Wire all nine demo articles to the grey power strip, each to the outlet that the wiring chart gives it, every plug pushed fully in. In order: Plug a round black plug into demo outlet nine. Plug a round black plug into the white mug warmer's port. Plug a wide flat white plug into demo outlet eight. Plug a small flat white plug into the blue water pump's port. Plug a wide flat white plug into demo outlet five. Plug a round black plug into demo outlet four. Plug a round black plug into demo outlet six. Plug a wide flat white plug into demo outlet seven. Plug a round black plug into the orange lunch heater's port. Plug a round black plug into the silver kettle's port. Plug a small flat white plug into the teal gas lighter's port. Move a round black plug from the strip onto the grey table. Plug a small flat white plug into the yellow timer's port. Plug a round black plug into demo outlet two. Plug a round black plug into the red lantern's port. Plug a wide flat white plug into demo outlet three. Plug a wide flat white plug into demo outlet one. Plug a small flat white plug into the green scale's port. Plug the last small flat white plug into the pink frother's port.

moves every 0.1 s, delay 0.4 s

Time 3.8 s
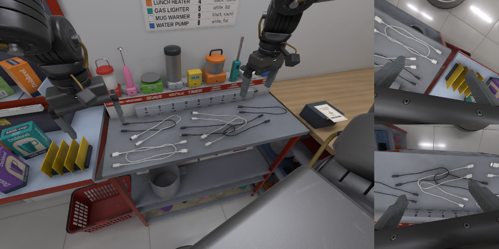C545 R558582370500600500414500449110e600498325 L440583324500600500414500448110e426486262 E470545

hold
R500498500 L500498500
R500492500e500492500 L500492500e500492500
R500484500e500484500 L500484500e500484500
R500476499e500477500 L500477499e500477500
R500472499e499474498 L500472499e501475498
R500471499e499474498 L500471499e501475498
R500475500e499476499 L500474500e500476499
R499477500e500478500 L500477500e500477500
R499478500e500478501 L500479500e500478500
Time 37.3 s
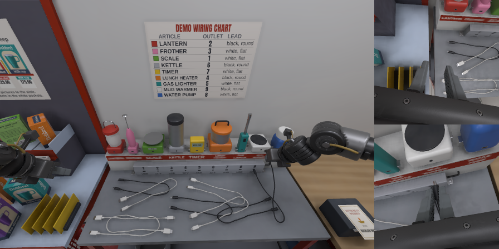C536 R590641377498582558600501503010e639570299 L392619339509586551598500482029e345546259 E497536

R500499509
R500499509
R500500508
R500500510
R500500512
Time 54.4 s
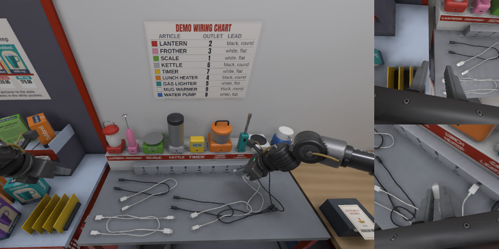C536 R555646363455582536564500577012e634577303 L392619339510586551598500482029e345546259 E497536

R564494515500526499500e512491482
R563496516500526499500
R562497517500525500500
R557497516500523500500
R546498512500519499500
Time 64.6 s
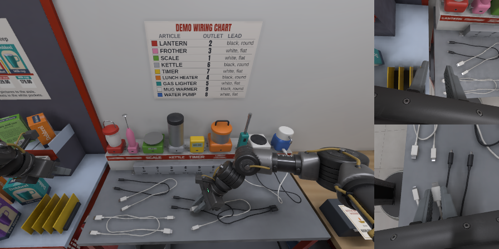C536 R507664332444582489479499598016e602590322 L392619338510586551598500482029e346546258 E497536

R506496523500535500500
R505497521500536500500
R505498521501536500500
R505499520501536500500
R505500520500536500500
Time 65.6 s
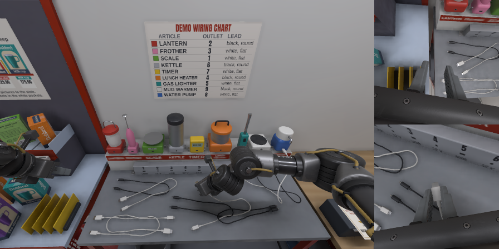C536 R512658353465582546580500560016e597592323 L392619338509586551598500482029e345546259 E497536

R503523509500510499500e480498503
R502517503
hold
R501500500500500500500
hold
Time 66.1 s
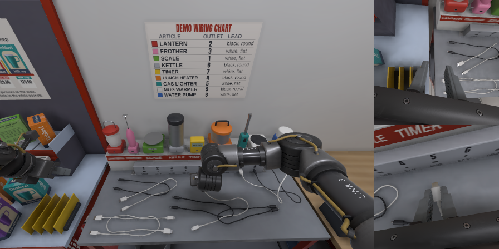C536 R514663363496582557600500506016e575585331 L392619338509586551598500482029e346546259 E497536

hold
R499503510
R500506521
R501507527
R500505525
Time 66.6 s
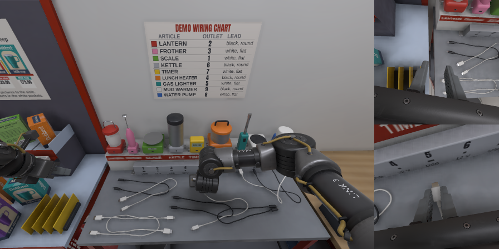C536 R514667365498582557600500503016e573586331 L392619339509586551598500482029e345546259 E497536

R500502519
R499500514
R499499510
R500500509
R500500509
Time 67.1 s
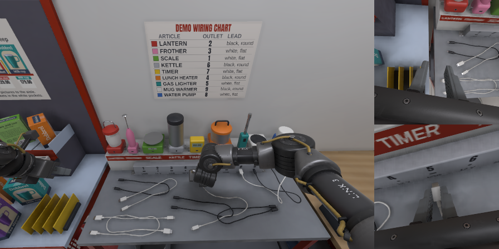C536 R514669373499582557600500503016e573587331 L392619338509586551598500482029e345546258 E497536

R500500511
R500500513
R500500515
hold
R499501513
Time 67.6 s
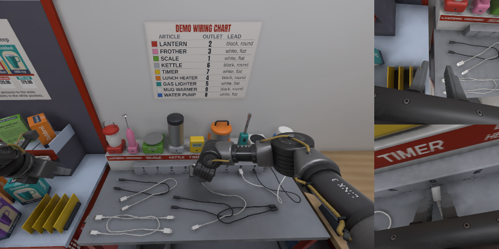C536 R514669378498582557600500504016e572586331 L392619339509586551598500482029e345546259 E497536

hold
R500500510
R499500511
R499500508502500500500 L499502503
R499500503501500500500
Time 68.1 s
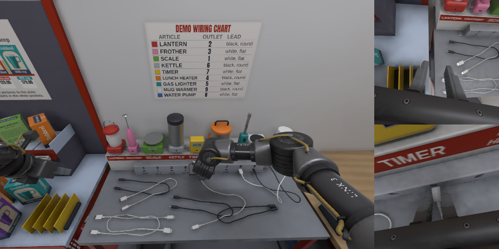C536 R513669380498583556600499504016e571586332 L392619339509586551598500482029e345546260 E497536

R500499500500500500511 L500501503
hold
hold
hold
hold
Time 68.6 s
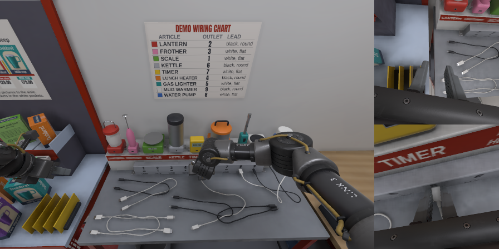C536 R513669380499583556600499504016e571586332 L392619339509586551598500482029e345546259 E497536

hold
R501496496
R500487491
R502472483500502500496
R506457476500504500500e501471506
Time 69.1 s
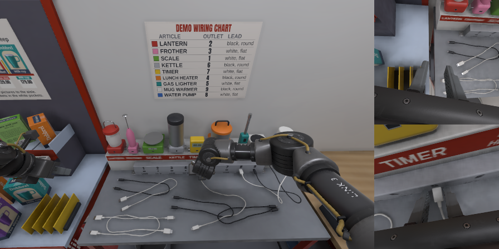C536 R513669379499583555600499504027e571586331 L392619339509586551598500482029e345546259 E497536

R516449473500510500500e496447510
R529448474499517500500e490430508
R543459474498525500500e488430505
R553475471498531499500e489442500
R560491469498536500500e489455498
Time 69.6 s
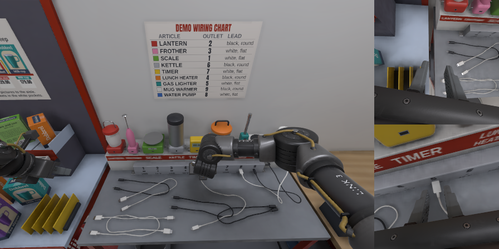C536 R514662375499583556600500502027e573580332 L392619338509586551598500482029e345546258 E497536

R562502467498537500500e488460496
R562508467497537500500e489465495
R562510467497537500500e502480496
R561512467498537501500e517498498
R560519467499536501500
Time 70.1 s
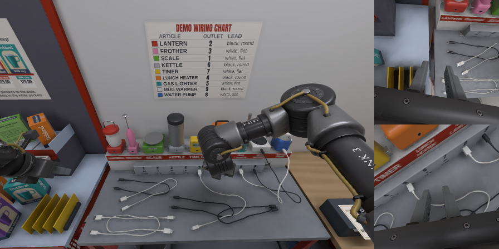C536 R535643360521584550592501461023e569551334 L392619339510586551598500482029e346546259 E497536

R557528469499534501500
R550536474499529501500
R539537479499523501500
R526530485499516500500
R514519491499509500500
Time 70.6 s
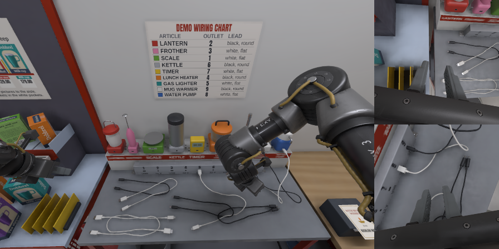C536 R565648344543586528553501415023e574544333 L392619339510586551598500482029e346546259 E497536

R506509496500504500500
hold
hold
R500507497500499500503
R500515494500498500500
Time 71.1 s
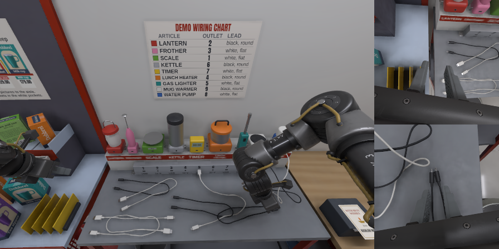C536 R582664335549587510520500402023e586557332 L392618338509586551598500482029e345546258 E497536

R501519493
R501518494500499500500e496513501 L500500500
R501515496500499500500
R500513498
R500511499
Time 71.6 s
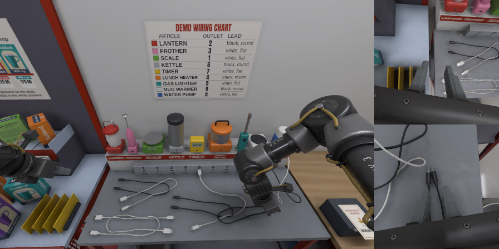C536 R582667334549587510520500402026e586560332 L392618339509586551598500482029e345546259 E497536

R500509500
R500506500
hold
R500500503
R499499506
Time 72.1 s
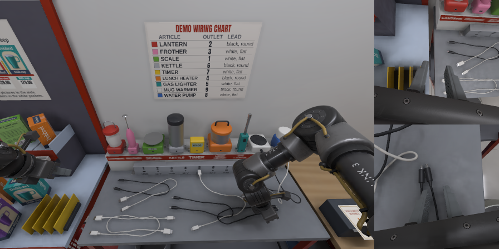C536 R583675332549586511521500402026e584567332 L392619338509586551598500482029e345547259 E497536

R498499509
R498500508
R499500505
R501500502
R506500502
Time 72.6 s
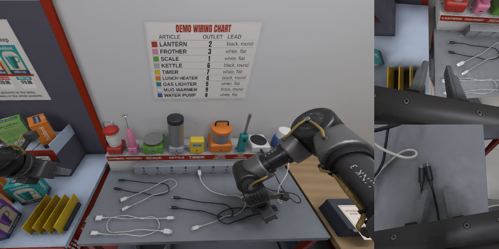C536 R583677333549586511521500402026e584568332 L392619339509586551598500482029e345547259 E497536

R512500502e516500497
R517500503e523504494
R518500503e524505493
R516500501e517500495
R513501498
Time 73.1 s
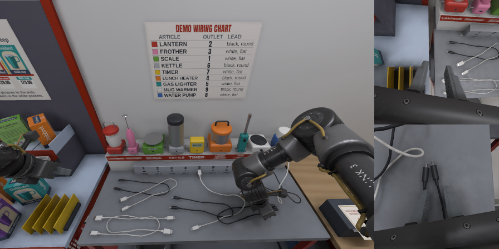C536 R582676336549587511521500402026e584568332 L392619339509586551598500482029e345547259 E497536

R507500498
R504501499499500500474
hold
hold
hold
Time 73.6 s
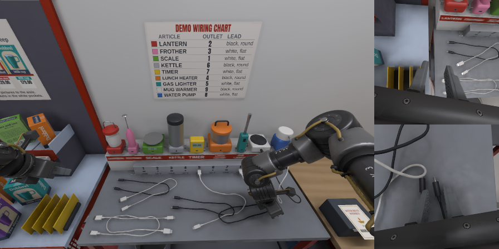C536 R590676337549587511521500402026e593568330 L392619339509586551598500482029e345546259 E497536

hold
hold
R500490500
R497478501500499500500
R486465504501495500500
R472461508500490500500
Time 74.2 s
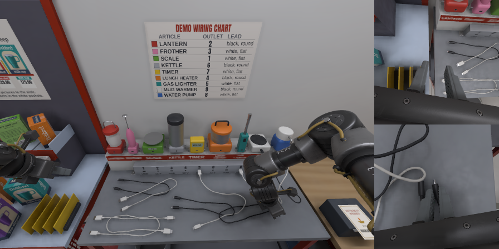C536 R591676337549587510521499402010e594568330 L392619339509586551598500482029e345546259 E497536

R455470513500483499500
R443484517500479498500e449488512
R436493519501476498500e441492511
R435494520501475499500e438487507
R436494519501474500500e445489503
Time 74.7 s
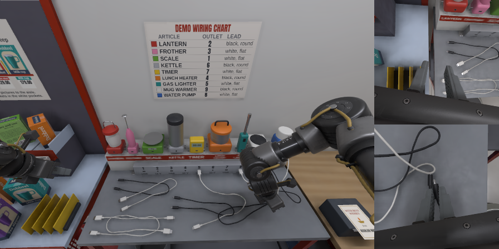C536 R584663339547587515530500405010e592560331 L392619339509586551598500482029e345546259 E497536

R436495519501474500500e450492500
R436498518501473500500e457497498
R436498518501472500500e463500497
R436498518501471500500e472503497
R436499518501471500500e477505497
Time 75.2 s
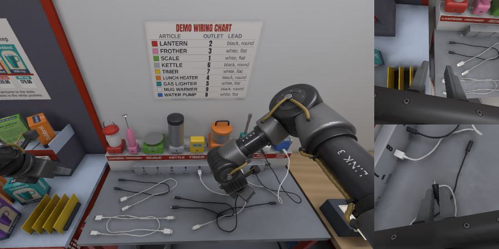C536 R553659347539585534566500425010e565554334 L392619339510586551598500482029e346546258 E497536

R436500518501470500500e482508498
R436501518501470500500e489513499
R440508517501472501500e494520500
R447515516501475501500e499528500
R467521513501484501500e503531500
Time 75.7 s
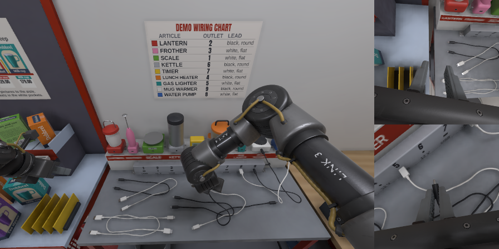C536 R521658356519585550594499465010e548554333 L392619338509586551598500482029e346546259 E497536

R485522508501492501500e504526500
R498516503e504516500
hold
R502501500
hold
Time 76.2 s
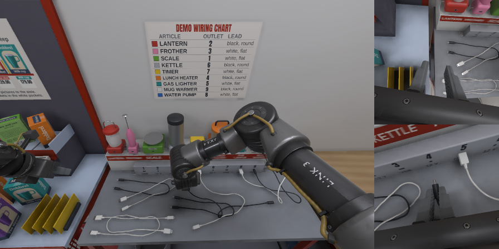C536 R497664363499584554600499503010e544564332 L392619338510586551598500482029e346546258 E497536

hold
hold
hold
R501500499
hold
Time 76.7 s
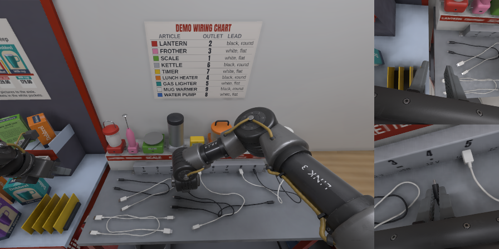C536 R496667364498584555600500504010e545568332 L392619339509586551598500482029e346546259 E497536

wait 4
R500504510498500500500
R500507520496500500500
R500508526496500500500
R500506523497500500500
R500503518
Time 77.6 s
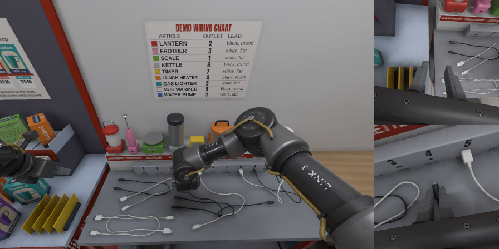C536 R497667363498584555600500504010e545568332 L392619339509586551598500482029e345546259 E497536

R500500513
R500499510
R500499509
R500500509
R500500511
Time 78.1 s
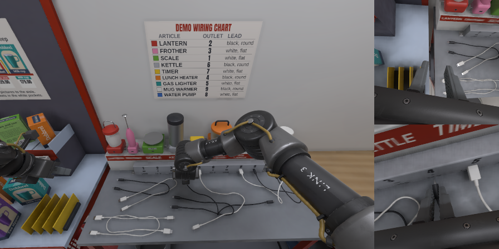C536 R496670373499587550600500504010e545570332 L392619338509586551598500482029e345546258 E497536

R500500513e504505500
R500500514e505507500
R500500512e504506500
hold
hold
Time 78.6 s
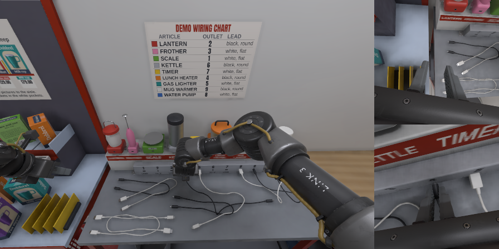C536 R496670377498587549600500504010e544571333 L392618339509586551598500482029e345546259 E497536

hold
hold
R501500505501500500500
R501500501500500500511
R501500500
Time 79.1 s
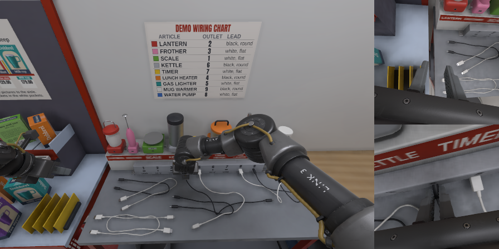C536 R496670379499588548600500504010e545573333 L392618339509586551598500482029e345546260 E497536

R500500499
hold
R500497497501500500500
R500490492502500500500
R500480486504498500500
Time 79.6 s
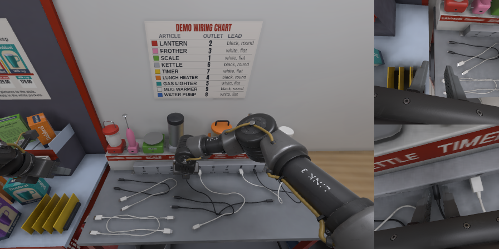C536 R496670377499588547600500504021e546573332 L392619338510586551598500482029e346546258 E497536

R500470476505491501500
R500467467505483501500
R500474465504473501500
R499485469502466500500e539480502
R499495473501463500500e541487502
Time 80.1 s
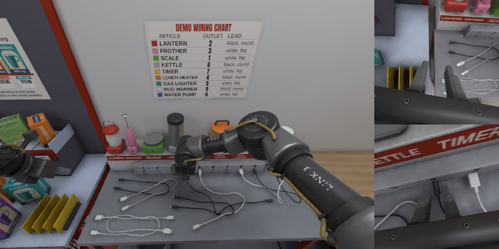C536 R496666375498586550600500505021e548570332 L392619338510586551598500482029e346546258 E497536

R498499474500462501500e542492500
R498504472500462501500e547507496
R498506472500461501500e547518495
R498509472500462502500e539519494
R498511473500462502500e531519494
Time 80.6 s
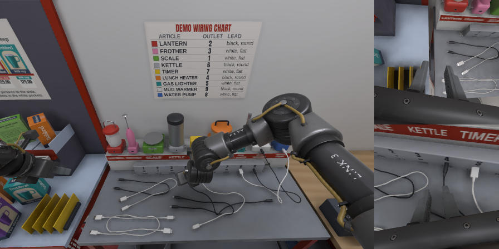C536 R496656360474583549588499547021e563559335 L392619339510586551598500482029e345546259 E497536

R498515473500462502500e521519495
R498516475500464501500e513518496
R499514480500471501500e504511498
R499508486500480501500e498504500
R500506492499489501500
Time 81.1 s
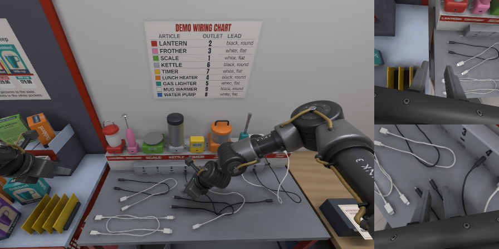C536 R495659346449583524542500591021e582565333 L392618339509586551598500482029e345546259 E497536

hold
R500500500500499500500
hold
hold
R493505500
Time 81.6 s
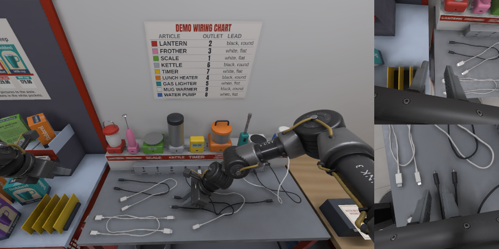C536 R495664338443582501501500600021e585569332 L392619338509586551598500482029e345546259 E497536

R485510500500501500500
R479517501
R478519501
R484517501500501500500
R492514500
R498511500
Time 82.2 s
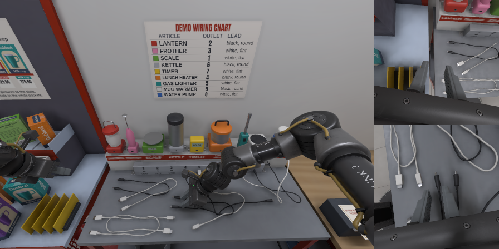C536 R493665337443582500499500600021e582571333 L392618339509586551598500482029e345546259 E497536

R501511499
hold
R500503500
hold
R500500500500500500479
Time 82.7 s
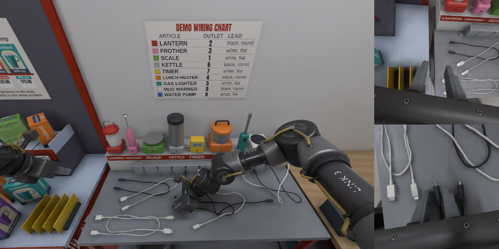C536 R485674338443582500501500600021e575578332 L392619339509586551598500482029e346546259 E497536

hold
hold
hold
hold
hold
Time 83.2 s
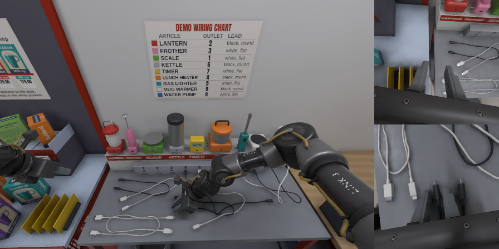C536 R486676338443582500501500600021e575580332 L392619339509586551598500482029e346546259 E497536

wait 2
R500489500
R501478501500502500500
R509465505500508500500
R519461510500516499500e524470500
R529468516500524500500e529476497
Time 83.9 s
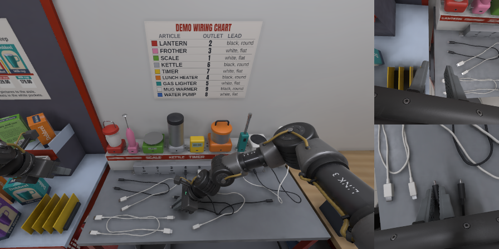C536 R486676338443582500501500600010e575579332 L392618339509586551598500482029e345546259 E497536

R536481520500530500500e529485495
R540492522500533500500
R539494522500534500500
R537496521500535500500
R536497519501534500500
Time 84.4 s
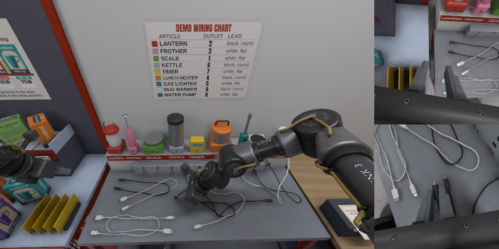C536 R494660343445582515525500597010e583569333 L392619339510586551598500482029e346546259 E497536

R535498519501534499500
R534499518500534499500e491493504
R533500518500535499500e483493507
R532502517500534499500e479497506
R531508517500533499500e478504506
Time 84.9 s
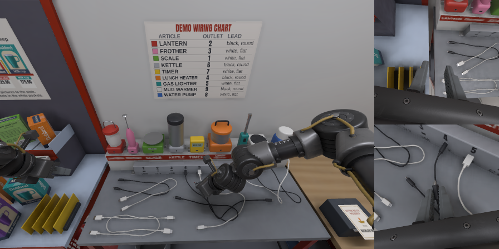C536 R512658353461582543574500567010e594567330 L392619339510586551598500482029e345546259 E497536

R529515517500530499500e478508506
R519521513500520499500
R509523508
R502517502
hold
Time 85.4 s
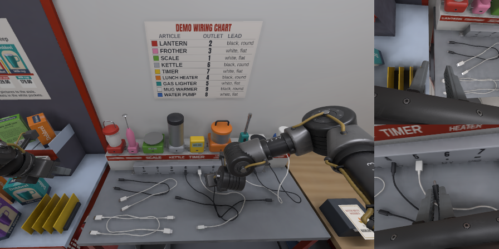C536 R528659362491582557599500516010e588566332 L392619339509586551598500482029e346546259 E497536

hold
R500499500
hold
hold
hold
